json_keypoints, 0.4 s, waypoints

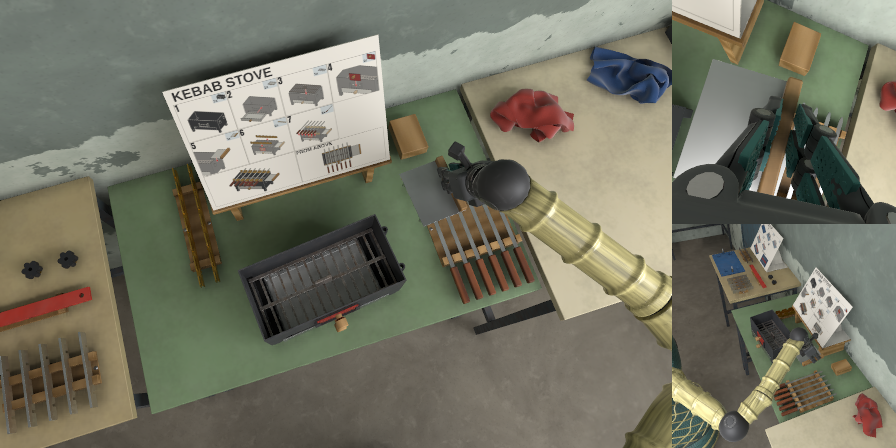R 807 -506 206, 46 -4 -89, -6 -100 1, 16. Base. Camera 540 -104 1221, 26 -13 -96, -43 -90 0
{"arm": {"points": [752.8, -501.6, 312.4, 808.5, -488.3, 205.5, 806.2, -523.9, 205.8]}, "base": [0.0, 0.0, 0.000]}

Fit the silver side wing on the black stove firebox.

{"arm": {"points": [686.1, -455.2, 331.5, 740.0, -446.7, 224.2, 739.8, -466.7, 224.3]}}
